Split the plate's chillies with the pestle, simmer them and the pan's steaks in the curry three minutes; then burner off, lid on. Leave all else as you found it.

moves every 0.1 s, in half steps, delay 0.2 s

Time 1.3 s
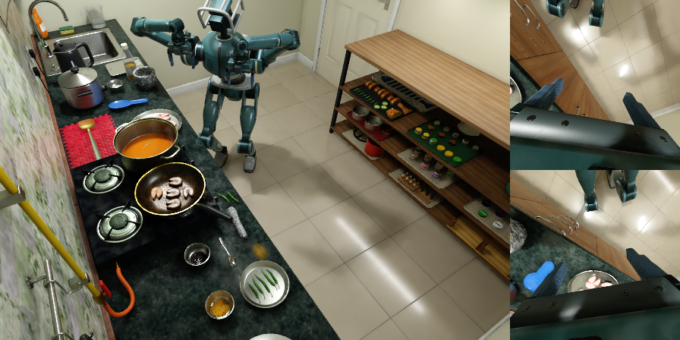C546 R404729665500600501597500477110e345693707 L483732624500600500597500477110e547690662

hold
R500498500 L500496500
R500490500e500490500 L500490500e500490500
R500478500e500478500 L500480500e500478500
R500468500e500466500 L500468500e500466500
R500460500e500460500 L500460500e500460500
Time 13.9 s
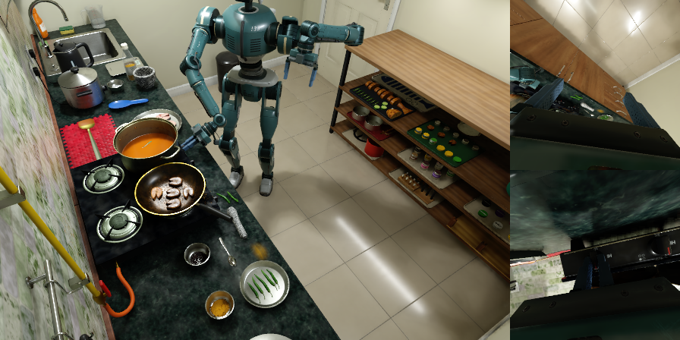C546 R415767545419539455549500413011e424702619 L547697574484595473586500449110e615669629

hold
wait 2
R500500500511496506500
R500500500523488514500
R500500500538480523500
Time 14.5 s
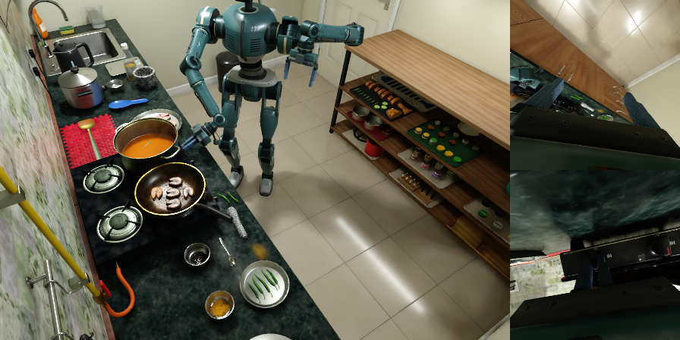C546 R415767545419539456550504413011e424702619 L547697574484595473586500449110e615669629

R501500502550474528507
R501500502557470532500
R501500502559470534507e500496500
R500500503559470534500
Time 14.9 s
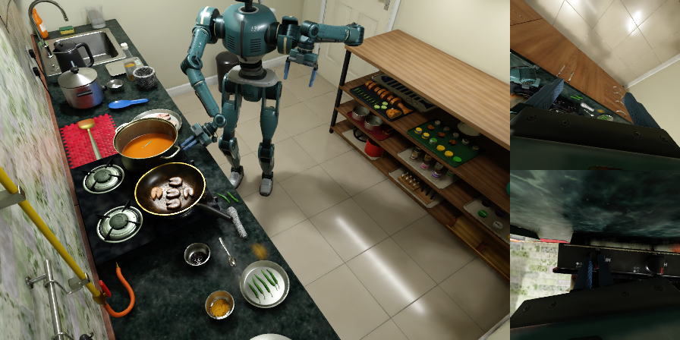C546 R415767545419539456558541430013e426700619 L547697574484595473586500449110e615669629

R500500503557470532507e496500498
R500500503559470534500
R500498503559472534500e494504502
R498498501557472532507
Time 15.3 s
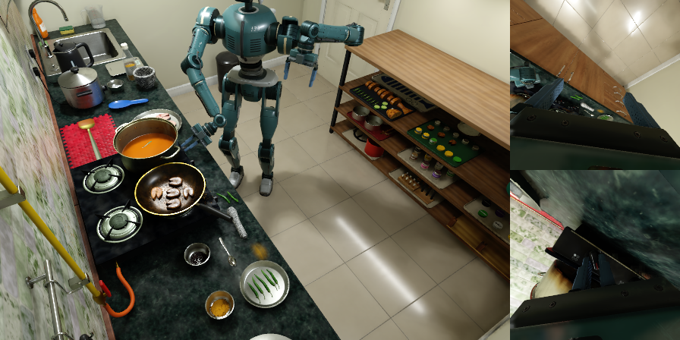C546 R415768545419539455555577467015e426700619 L547697574484595473586500449110e615669629

R498498501556472531500
R498498501548476528500
R498498501534484521500e494506502
R498496501518492511500
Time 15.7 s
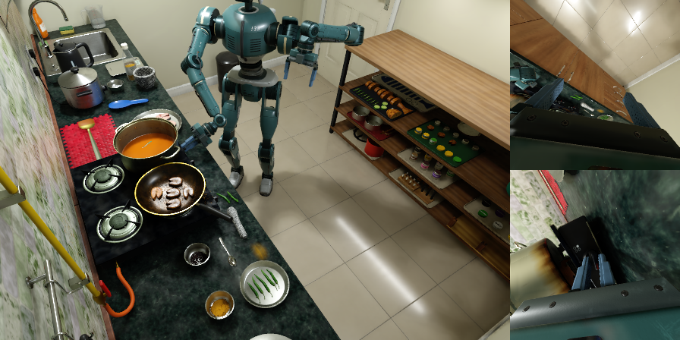C546 R415768545420539455539591510015e426699619 L547697574484595473586500449110e615669629

hold
hold
hold
R497496500500500500515
hold
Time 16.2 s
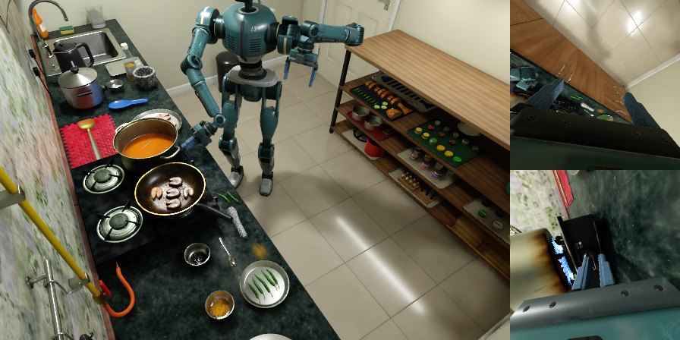C546 R415768545420539455534592519015e425701619 L547697574484595473586500449110e615669629

hold
hold
R513494509
R538482523
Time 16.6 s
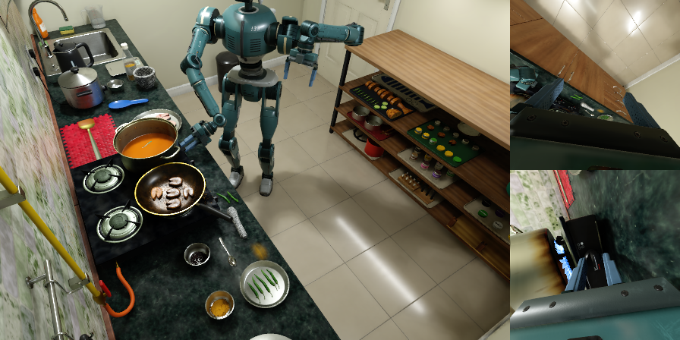C546 R414767545420539455534592519030e425700619 L547697574484595473586500449110e615669629

R554474532
R557472532
R542478524
R520490511
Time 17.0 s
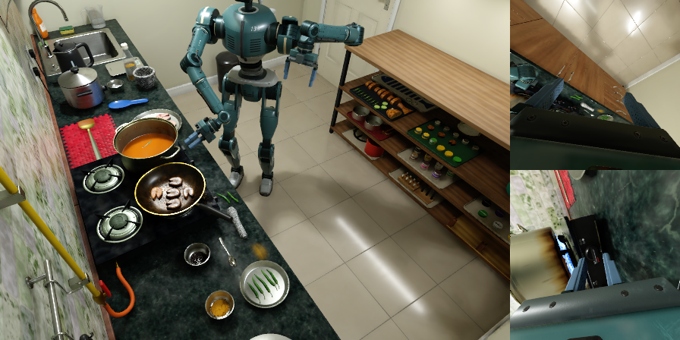C546 R423763550420539455534592519030e426696618 L547697574484595473586500449110e615669629

hold
R500502500
hold
hold
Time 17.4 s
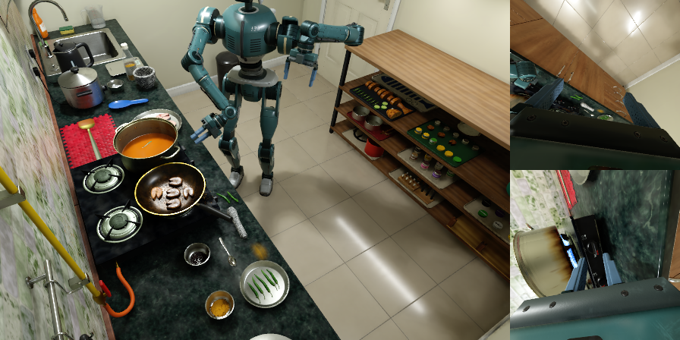C546 R427761552420539455534592519030e427695618 L547697574484595473586500449110e615669629

hold
R500500500
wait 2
R487482519501500492500 L481500503503488500493
R476464539501502483500 L457498505506476500481
R462446554502502477500 L434494509506466500500
R460440564503504473500 L421494510508458501484
